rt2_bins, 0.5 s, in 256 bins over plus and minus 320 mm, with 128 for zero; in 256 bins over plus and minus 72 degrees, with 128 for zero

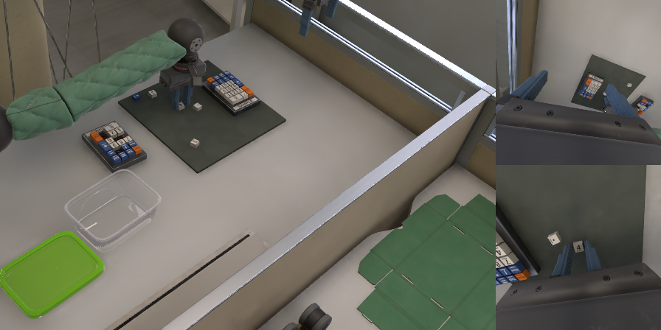R 605 24 27, 0 0 -100, -23 -97 0, 24. L 820 259 286, 0 0 -100, 0 -100 0, 110. Camera 1389 -927 1088, -35 60 -72, 78 61 13

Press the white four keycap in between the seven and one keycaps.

0 128 128 128 128 128 128 208 128 128 128 128 128 128 0
